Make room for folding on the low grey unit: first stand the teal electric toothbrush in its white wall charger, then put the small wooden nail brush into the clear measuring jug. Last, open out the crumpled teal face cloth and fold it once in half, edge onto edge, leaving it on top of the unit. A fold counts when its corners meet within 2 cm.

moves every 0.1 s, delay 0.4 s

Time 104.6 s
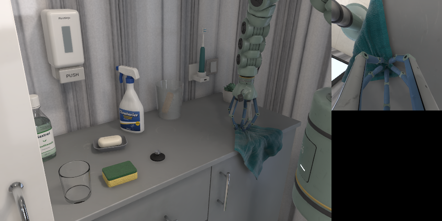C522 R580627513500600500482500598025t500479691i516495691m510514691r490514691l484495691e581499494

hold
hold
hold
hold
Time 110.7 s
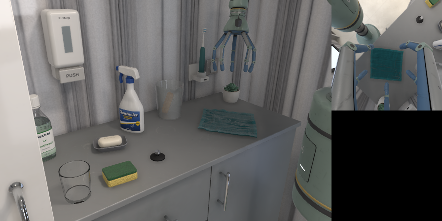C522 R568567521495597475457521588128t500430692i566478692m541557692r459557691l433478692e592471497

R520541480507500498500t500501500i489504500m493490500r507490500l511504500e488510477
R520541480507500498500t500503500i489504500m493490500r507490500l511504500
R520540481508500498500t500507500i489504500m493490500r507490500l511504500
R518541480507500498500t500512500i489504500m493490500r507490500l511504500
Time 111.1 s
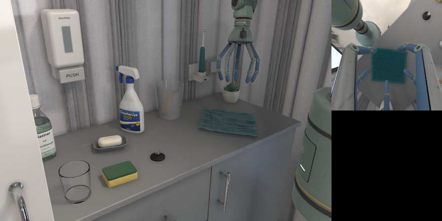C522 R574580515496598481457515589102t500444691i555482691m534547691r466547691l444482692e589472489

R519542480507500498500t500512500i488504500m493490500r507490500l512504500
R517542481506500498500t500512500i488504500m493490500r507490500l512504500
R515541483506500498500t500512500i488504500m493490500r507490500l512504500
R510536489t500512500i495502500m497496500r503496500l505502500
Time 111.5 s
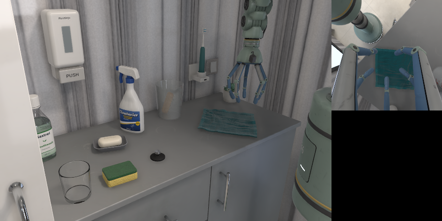C522 R582597508497600491457507590079t500449691i542486692m525535692r475534691l458486692e586478484

R504530494t500512500i495502500m497496500r503496500l505502500
R501526497t500504499i492503498m495493498r505494498l508503498
R499521500501500500500t500515495i474509491m484477491r516478491l526509491
R499511500t500502500i499500500m500499500r500500501l501500500
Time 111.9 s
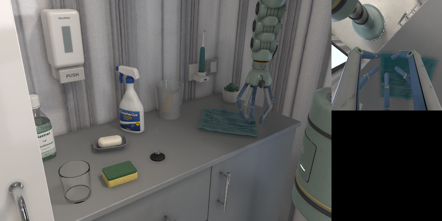C522 R589615501499600499458501591048t500465691i527491692m517523692r484522691l473491692e588487487

Rt500511498i490503497m494492497r506492497l510503497
R500500500t500495503i514496505m508512505r492512505l487496505
Rr495507502
hold
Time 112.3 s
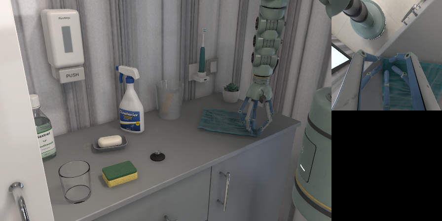C522 R590625500500600499458500591015t500480688i510497687m506508687r494508687l490497687e589495491

Rl496499501
hold
hold
hold
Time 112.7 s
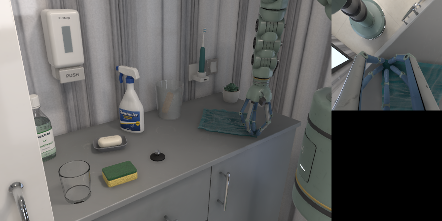C522 R590625500500600500458500591033t500477691i521493691m513518691r487518691l479493691e589495491

R500502500
R500504500
R500505500
R500505500
R500506500
R500506500
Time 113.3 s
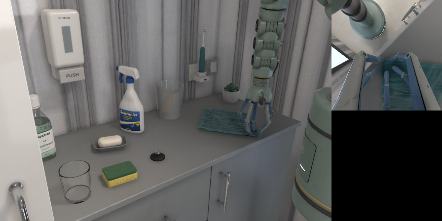C522 R590626500500600500458500591035t500476691i523493692m514519692r486519691l477493692e589495492

R500499500
R500499499
Rr499501501
hold
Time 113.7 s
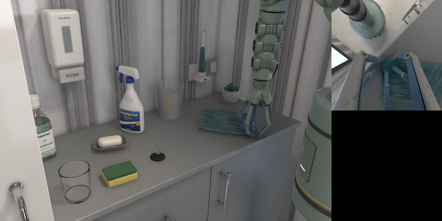C522 R590627500499600500458500591034t500476691i523493692m514519691r486519691l477493692e589497493

hold
Rm501501500
Rt500503500i496501500m498497500r502498500l504501500
R500501500t500505500i495502500m497496500r503496500l505502500
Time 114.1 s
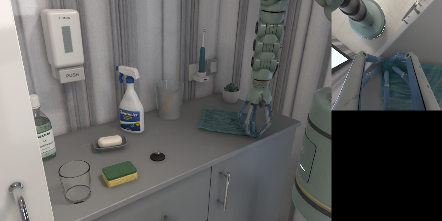C522 R590627500500600500458500591035t500476691i523493692m514519691r486519691l477493692e589496492

Ri495502500l505502500
R500502499t500505500i495502500m497496500r503496500l505502500
Rt500505500i495502500m497496500r503496500l505502500
Rt500505500i495502500m497496500l506502500
Rt500505500i495502499m497496500r502497500l506502499
Rt500505500i494502500m497496500r502497501l506502500
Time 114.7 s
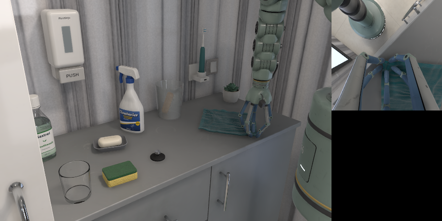C522 R590627500500600500458500591025t500482691i518494692m511516691r489516691l483494692e589497493

Rt500505500m497496500r502497501l506502500
Rt500506500i495502500m497496500r503497500l505502500
Rt500506499i493502499m497495500r503495500l507502499
Rt500507499i492503499m499498500l508503499
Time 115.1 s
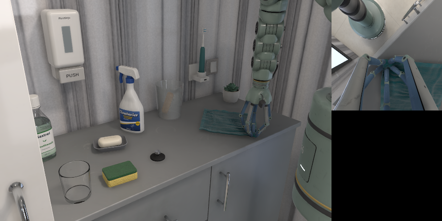C522 R589627500499600500458500591016t500487692i513496692m509512691r491512691l489496692e589496493

Rt500507499i492503498m499499499r504495499
Ri496501498r501498499l509503498
Rt500507499l509503498
R500502500t500507499l505502498
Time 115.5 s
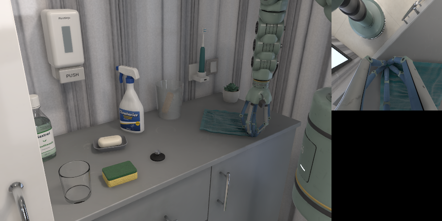C522 R589627500499600500458499591011t500492692i511497693m508511693r493510692l492497693e589496492

Rt500504498i495502498m498497499r502497499l507502497
Rt500519490i473509487m485479489r515479488l529509485
R500502500t500533480i456514472m473463475r527463474l547515469
Rt500541474i447517461m467455464r532455463l557519457
Ri448517462m468456465r532456464
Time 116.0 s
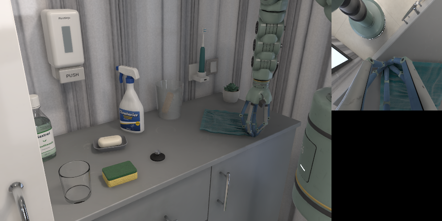C522 R590627500500600500457500591009t500495693i510497693m509512692r493510692l493498694e589496492

hold
Rr531457465
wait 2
R495493502500495500500
R489484504500490500500
R484475506500485500500
R482472508500482500500
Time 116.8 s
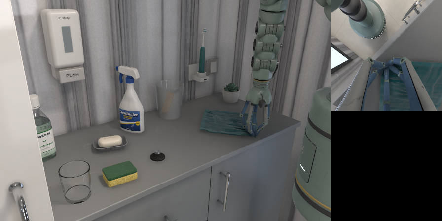C522 R590627500500600500458500591004t500497691i506498691m507510691r495507691l495498693e589496492

R481473509500478500500
R480476509500475500500
R481481508499473500500
R483484507499473500500
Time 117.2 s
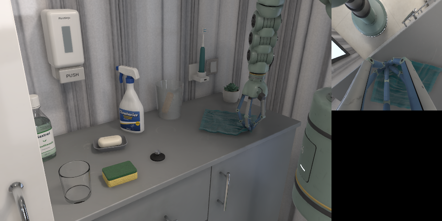C522 R584618502500600500441500580003t500497691i506498691m507510691r495506691l495498693e584489487

R483486508500473500500
R483488507500473500500
R483492506500473500500
R481496508500473501500
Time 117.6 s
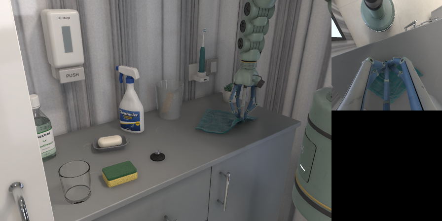C522 R576609506500600500415500553002t500497691i507498691m507510691r496506690l495498693e581483484

R480502508500473501500
R481508508500474501500
R480511508500474500500
R478513509500474501500
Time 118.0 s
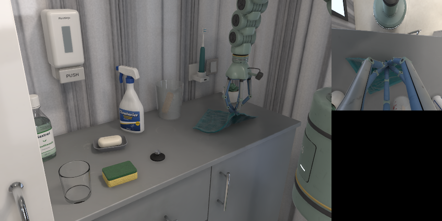C522 R568605509500600500401500516002t500497691i507498691m507510691r496506690l495498693e578481484

R478519509500477501500
R478524509501481501500
R480524508501487500500
R484523505500493500500
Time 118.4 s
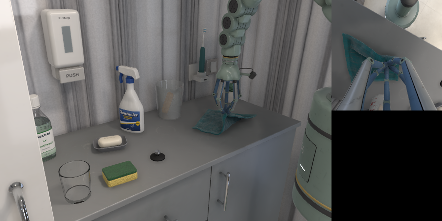C522 R560610512501600499403500478002t500497691i507498691m507509691r496505690l495498693e574487488

R488519505501497501500
R491516503
R494508502
hold
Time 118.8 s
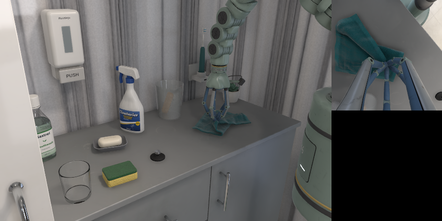C522 R552619516501600499409501458002t500497691i507498691m507509691r496505690l495498693e568497492

hold
R500501500
hold
hold
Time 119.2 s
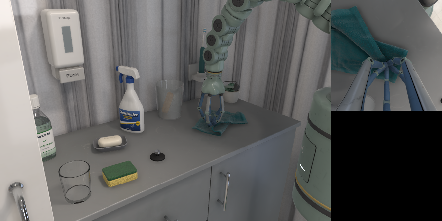C522 R549623517501600500409501458002t500497691i507498691m507509691r496505690l495498693e566501493

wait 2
Rt500539476i449517464m469458467r529460467l554518459
Rt500526485i462512477m477469479r521471479l539513474
Rt500503495i489503493m492489494r505493494l510503491
Rt500487500i508498500m502503500r495507501l490497498
Rt500485501i510497500m503504501r493509502l489496499
Rt500486503i510497501m503504501r493510503
Rt500496501
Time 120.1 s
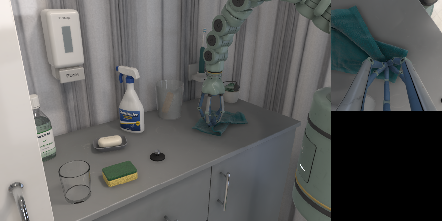C522 R549623517500600500409500458003t500496691i508498691m507510691r496505690l494498693e566501493

Ri501500500m501501500r499501500
hold
Ri498501500
Rr501499500
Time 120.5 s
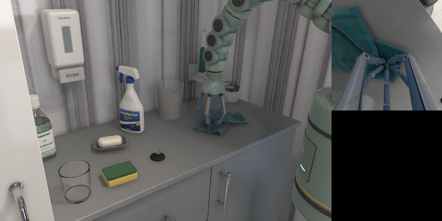C522 R549624517500600500409500458024t500481692i518494692m510514692r489515692l484495692e566501493

Ri499500500
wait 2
R500493500t500494500i506498500m503505500r497505500l494498500
R500483500t500489500i511496500m507509500r493509500l489496500
R500471500t500484500i515495500m509513500r491513500l485495500
R501462501t500483500i517495500m510514500r490514500l483495500
R505457502499499498500t500483500i517494500m510514500r489514500l483494500
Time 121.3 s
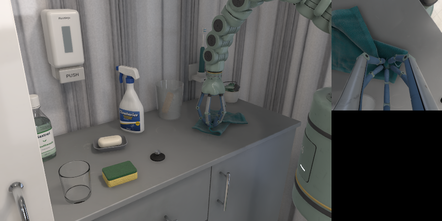C522 R549623517500600500409500458023t500482692i516495691m510514692r490514692l484495692e566500493

R510456505498500497500t500483500i517494500m511514500r489515500l483494500
R518454511498500494500t500483500i517495500m511515500r489515500l483495500
R526453516498500492500t500483500i517494500m511515500r489515500l483494500
R531452519498500490500t500483500i517494500m511514500r490514500l483494500
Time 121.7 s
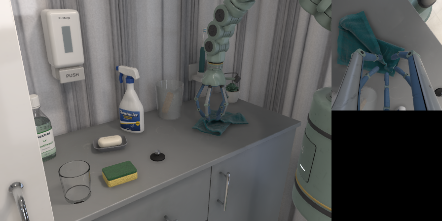C522 R549610517500600501409500457061t500463692i534489692m521529692r479529692l466489692e569489490

R534452520498500490500t500487500i514496500m508511500r492511500l486496500
R533454520498500490500
R531458518498500490500
R525465516498500491500
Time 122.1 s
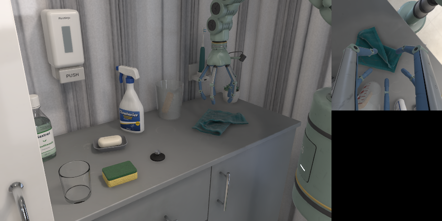C522 R558591522508600499410507457106t500440692i556482692m535548692r465548692l444482692e574477489

R518475511498500493500
R511485507
hold
hold
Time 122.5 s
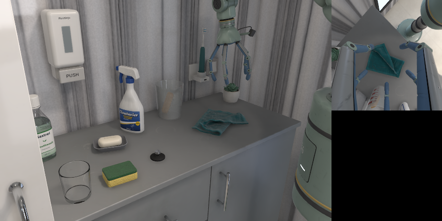C522 R572572529521598496411517457127t500430692i567478692m541556692r459556692l433478692e579471492

R500500501
R500500501
hold
Rt500503500
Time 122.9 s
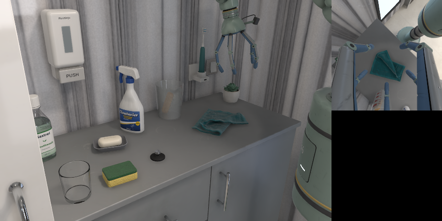C522 R577566531525597495412520457127t500430692i567478692m541556692r459556692l433478692e580471493

R502507500500500501500t500509500i495502500m497496500r503496500l504501500
R504516500501500502500t500513500i490503500m494491500r506492500l510503500
R508529500501500504500t500509500i489503500m493491500r506492500
R511540499501500506500i489504500m493491500r506491500l510503500
R513547499501500508500t500502500i489504500m493491500r507491500l511503500e514514504
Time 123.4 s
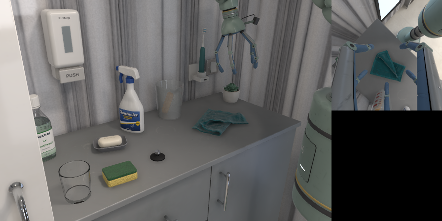C522 R577567531525597495412521457126t500432692i567478692m541556692r459556692l433478692e580471493

R514549498502500508500t500503500i489504500m493490500r507491500l511504500
R513557496502500510500t500505500i489504500m493490500r507490500l511504500e515523508
R514560496502499510500t500509500i488504500m493490500r507490500l512504500
R519562498502500509500t500512500i488504500m493490500r507490500l512504500
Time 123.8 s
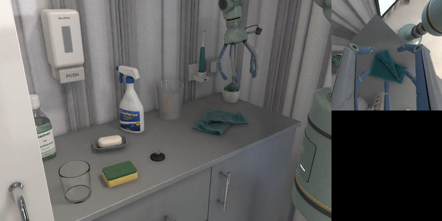C522 R580580531519598496411516457101t500443692i554483692m533545692r466546692l445482692e585475496

R519559498502501508500t500512500i488504500m493490500r508489500l512504500
R508544499502500506500t500512500i488504500m492490500r508489500l513504500
R505537499t500513500i490503500m497495500r507490500l512504500
R502530499501500502500t500513499m496495499r504495499l506502499
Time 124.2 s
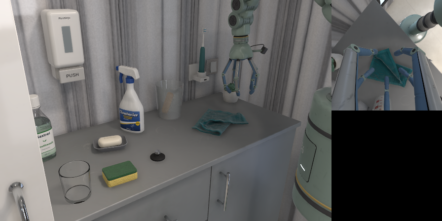C522 R584601531508600498410506457075t500451692i539487692m524533692r475534692l460487692e591485501

R500524500t500503499i496501499m497496499r503496499l504501499
R501517499t500511496i482506494m488483494r511485494l518506494
R500508500t500502500i499500500m499499500r500499500l501500500
R500501500t500502501
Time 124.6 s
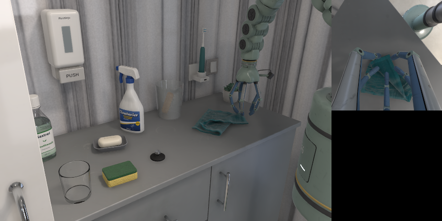C522 R587619531501600499410501457045t500467692i525492692m517523692r485521692l475492692e596496506

Ri503499502m502503502r498502502l497499502
Rt500501501i504499501m502503501r498503501l497499501
hold
hold
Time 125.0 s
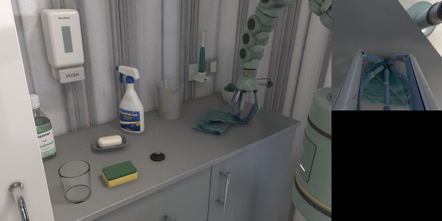C522 R587625531500600500410500457027t500476690i516495690m510514689r490514690l483495690e596500508

R500501500r499502500
R500504500
R500505500
R500506500
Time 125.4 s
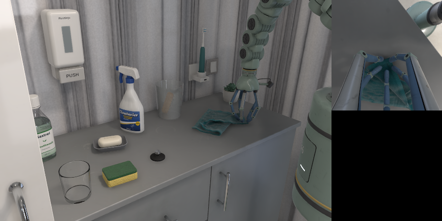C522 R587625531500600500410500457035t500475692i522493692m514519691r487518691l478493691e596500507

R500506500
R500506500
R500500500l499500500
hold
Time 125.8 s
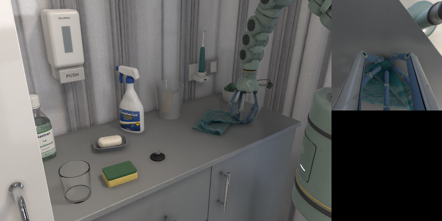C522 R587626531500600500410500457036t500475692i523493692m514519691r486519691l478493691e595501508

hold
hold
Rl499500501
Rm501501501r499501501
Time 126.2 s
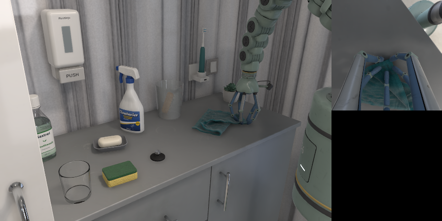C522 R587627531500600500410500457036t500475692i523492692m514519691r486519691l478493691e595502508

Rt500502500i499500500m500500501r500500501
Rt500506500i495502500m498497500r503497500l505502500
Rm497496500r503496500
Rt500506500i495502500m497496500r503496500l505502500
R500502499t500505500i495502500m497496500r503496500l505502500
Rt500505500i495502500m497496500r503496500l505502500
Rt500506500i495502500m497496500r503496500l505502500
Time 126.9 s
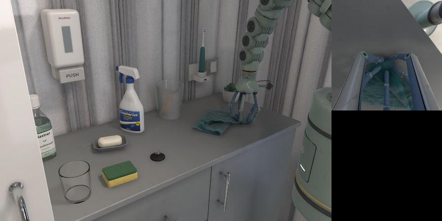C522 R587627531500600500410500457031t500479692i520493692m513518692r487518692l480493692e595502508

R500502500t500506500i495502500m497496500r503496500l505502500
Rt500506500i495502500m497496500r503496500l505502500
R500503500t500506500i494502500m497495500r503496500l505502500
Rt500507499i493502499m496495499r503495499l506502499
